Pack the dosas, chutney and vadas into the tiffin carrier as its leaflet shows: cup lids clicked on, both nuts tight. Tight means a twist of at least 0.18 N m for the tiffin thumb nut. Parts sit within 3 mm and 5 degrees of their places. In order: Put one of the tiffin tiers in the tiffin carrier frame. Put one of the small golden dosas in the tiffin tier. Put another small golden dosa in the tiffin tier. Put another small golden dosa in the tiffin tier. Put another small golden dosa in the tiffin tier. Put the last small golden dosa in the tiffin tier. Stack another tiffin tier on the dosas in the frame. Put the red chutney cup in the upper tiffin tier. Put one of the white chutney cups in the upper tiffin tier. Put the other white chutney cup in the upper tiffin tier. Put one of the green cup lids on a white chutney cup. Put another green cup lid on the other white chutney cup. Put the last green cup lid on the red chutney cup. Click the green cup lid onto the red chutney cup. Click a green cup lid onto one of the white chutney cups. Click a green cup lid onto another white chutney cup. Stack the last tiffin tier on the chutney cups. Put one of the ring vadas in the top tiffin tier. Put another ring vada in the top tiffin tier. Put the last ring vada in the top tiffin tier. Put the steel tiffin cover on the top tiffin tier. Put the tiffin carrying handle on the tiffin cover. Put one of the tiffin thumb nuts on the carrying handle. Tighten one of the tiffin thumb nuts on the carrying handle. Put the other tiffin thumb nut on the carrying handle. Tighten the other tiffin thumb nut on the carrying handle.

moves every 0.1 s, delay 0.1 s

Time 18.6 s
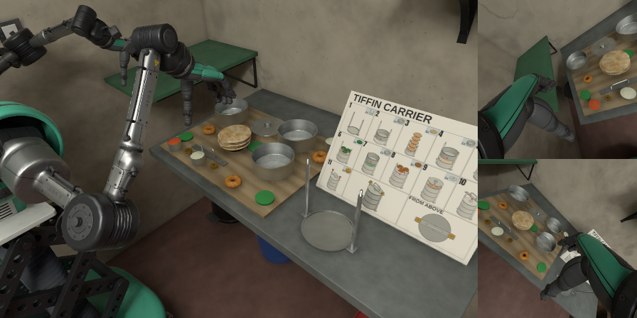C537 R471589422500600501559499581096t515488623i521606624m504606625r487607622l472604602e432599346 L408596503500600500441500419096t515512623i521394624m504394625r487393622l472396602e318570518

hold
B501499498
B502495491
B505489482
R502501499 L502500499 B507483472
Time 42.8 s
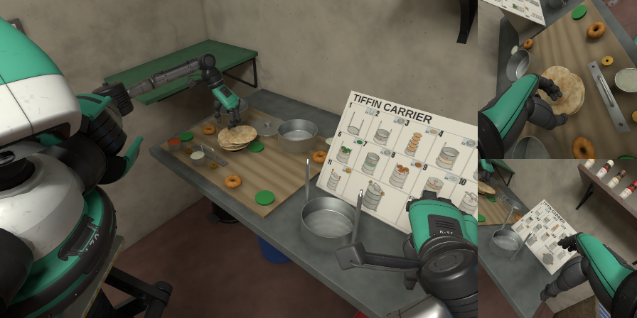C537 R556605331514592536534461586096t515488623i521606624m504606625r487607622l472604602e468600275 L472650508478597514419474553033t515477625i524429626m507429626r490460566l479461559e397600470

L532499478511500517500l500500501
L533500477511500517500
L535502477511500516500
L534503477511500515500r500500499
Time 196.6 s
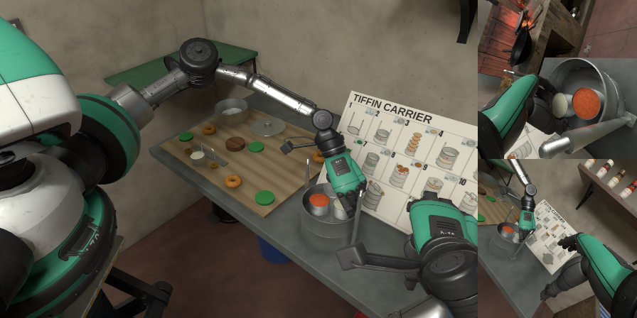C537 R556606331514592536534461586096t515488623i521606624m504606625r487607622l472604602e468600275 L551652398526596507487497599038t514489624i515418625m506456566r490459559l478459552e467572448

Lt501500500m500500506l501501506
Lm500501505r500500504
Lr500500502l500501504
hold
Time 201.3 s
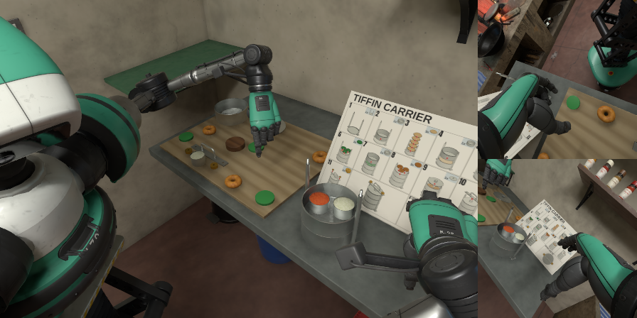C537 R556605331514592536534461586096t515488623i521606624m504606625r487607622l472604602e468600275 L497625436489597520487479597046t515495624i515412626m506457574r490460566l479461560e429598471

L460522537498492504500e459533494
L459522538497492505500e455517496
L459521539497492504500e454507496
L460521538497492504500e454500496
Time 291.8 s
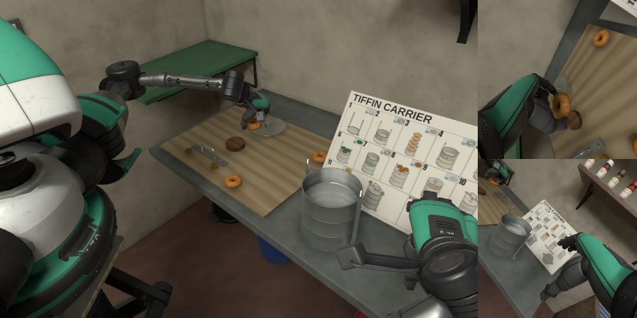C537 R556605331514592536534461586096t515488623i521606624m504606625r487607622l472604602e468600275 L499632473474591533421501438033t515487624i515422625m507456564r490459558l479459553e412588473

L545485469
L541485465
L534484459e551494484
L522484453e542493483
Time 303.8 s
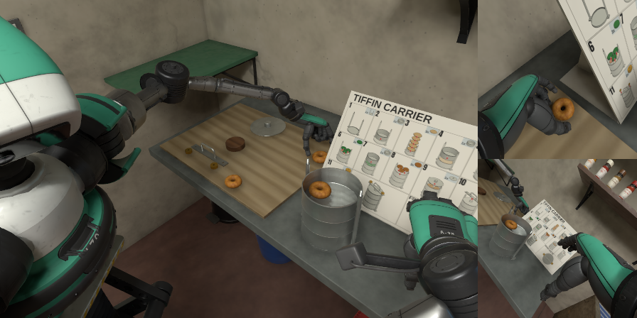C537 R556605331514592536534461586096t515488623i521606624m504606625r487607622l472604602e468599275 L550662472511594468405500468048t515496624i515411626m507457574r490460566l479461559e443590467

L499512500
L499510500
L500506500
hold
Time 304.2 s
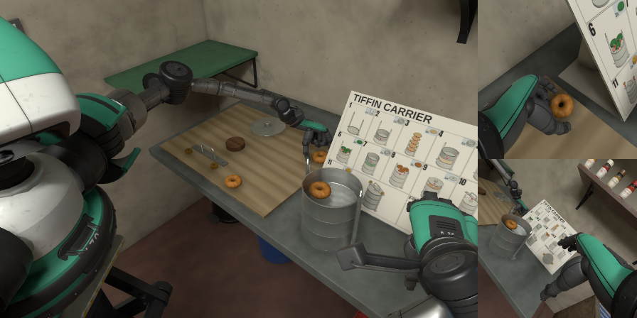C537 R556606331514592536534461586096t515488623i521606624m504606625r487607622l472604602e468599275 L550667472511594468405500468048t515496624i515411626m507457574r490460566l479461559e444591466

L500499500
Lt500496500i500502500
Lt500494500i500504500
hold
Lt500495500i500504500
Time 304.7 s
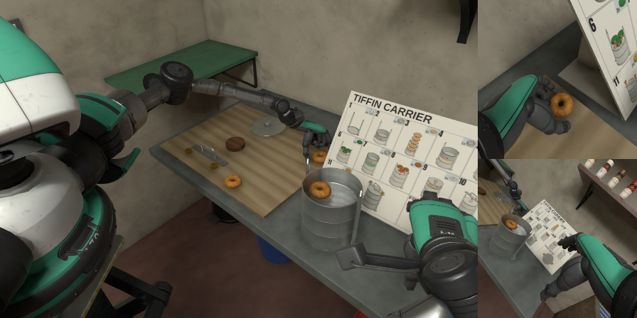C537 R556605331514592536534461586096t515488623i521606624m504606625r487607622l472604602e468599275 L550668472511594468405500468044t515493624i515413626m507457574r490460566l479461559e445591466

Lt500496500i500504500
Lt500496500i500504500
Lt500497500i500505500
Lt500497500i500505500
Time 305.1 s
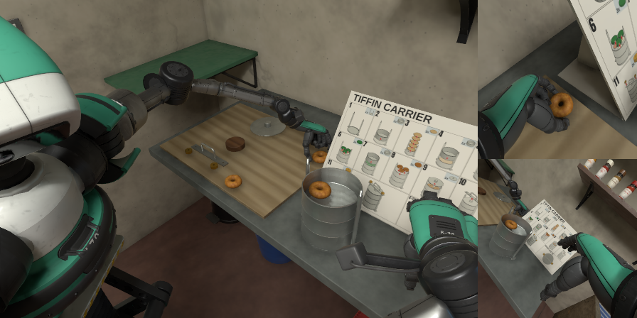C537 R556605331514592536534461586096t515488623i521606624m504606625r487607622l472604602e468599275 L550668472511594468405500468036t515487624i515418626m507457574r490460566l479461559e445591466

Lt500497500i500505500
Lt500496500i500501500
Lt500497500i500504500m500500499
Lt501494499i501507499m500500497r500500497l500499498
L500498500i501508499l501500497
L500492500t501492499i501509499m500500497r500500497l501500497
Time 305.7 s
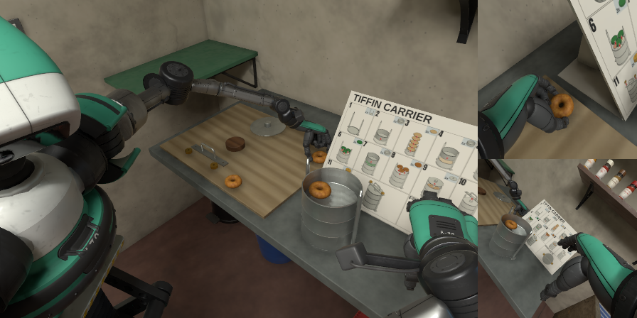C537 R556605331514592536534461586096t515488623i521606624m504606625r487607622l472604602e468599275 L550668472511594468405500468031t515485624i515422626m507457573r490460565l479461559e445591466

L500482500i500508499m500500497r500500497l501500498
L498469498500501500500m500500497l500500498
L494459494500503500500m500500497r500500497l500500498
L485457486500508500500
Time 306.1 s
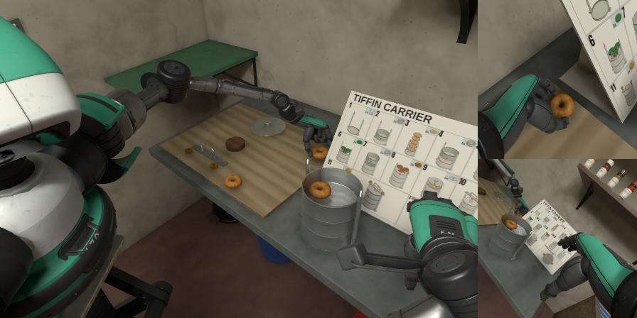C537 R556606331514592536534461586096t515488623i521606624m504606625r487607622l472604602e468599275 L550661472511594468405500468031t515485624i515423625m507456569r491460561l479461555e442589468

L477460478500512500500i501507499m500500497r499499498l500499498
L471465472500516500500
L469468469499517501500
L468469468499518501500t500492499m500499499r500499499l500499499e475506504
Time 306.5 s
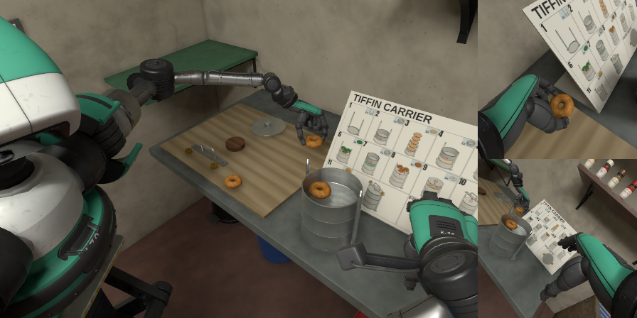C537 R556605331514592536534461586096t515488623i521606624m504606625r487607622l472604602e468599275 L541645464507594467402501482031t515485624i515423625m507456566r490459559l479460553e431589471

L469469468499518501500e479508502
L472468466499518501500
L477467463499519501500
L488468460499519501500
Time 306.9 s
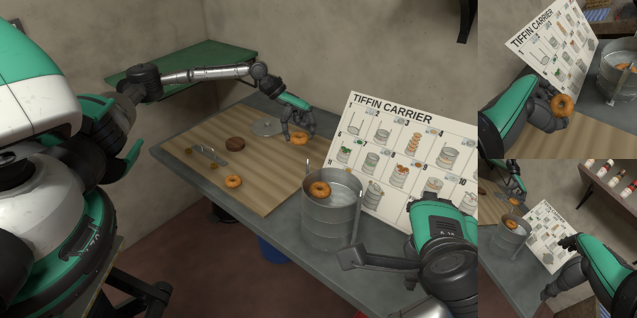C537 R556605331514592536534461586096t515488623i521606624m504606625r487607622l472604602e468600275 L529632451499594467400501506031t515485624i515422625m507456565r490458558l478459552e422591473

L499469456499518500500
L507474452500515500500
L511481450500512501500
L512488448499507501500
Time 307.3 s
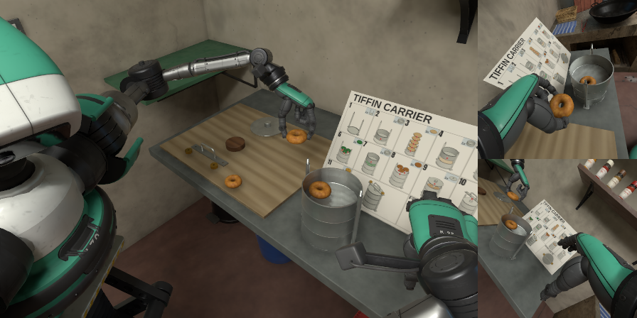C537 R556605331514592536534461586096t515488623i521606624m504606625r487607622l472604602e468600275 L527620434491594468405501530031t515485624i515422625m507455565r490458558l478459552e427589472

L512495448499503500500
L512498447
L513499447e527489490
L512500447e529488488
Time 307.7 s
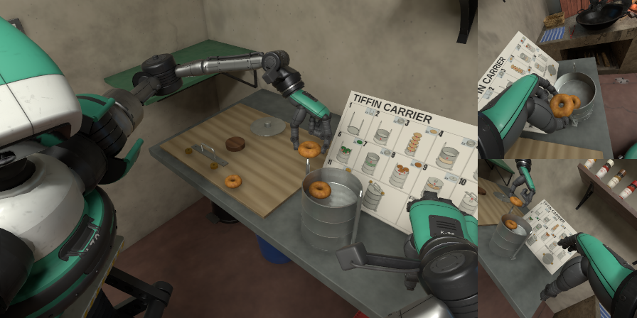C537 R556605331514592536534461586096t515488623i521606624m504606625r487607622l472604602e468600275 L532617413488594469407500536031t515485624i515422625m507455565r490458558l478459552e439585469

L512502449e528488486
L509514460e523494488
L507524473e516499491
L503526487
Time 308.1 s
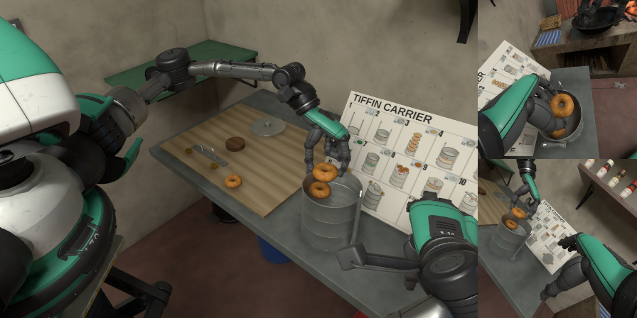C537 R556606331514592536534461586096t515488623i521606624m504606625r487607622l472604602e468599275 L537619393488594468407500536031t515485624i515422625m507455565r490458558l478459552e450580463

L500520496
L499510500
hold
hold
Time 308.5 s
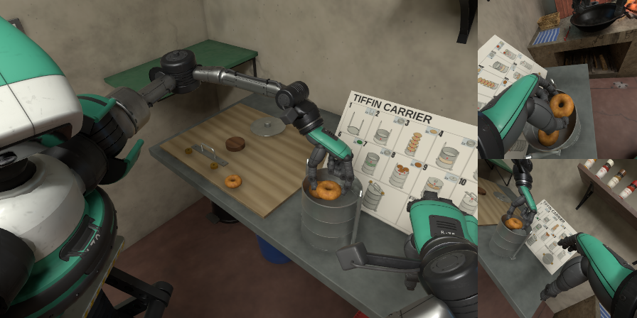C537 R556605331514592536534461586096t515488623i521606624m504606625r487607622l472604602e468600275 L538628389488594468407500536031t515485624i515422625m507455565r490458558l478459552e452581462

hold
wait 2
L499499501
L499499502
hold
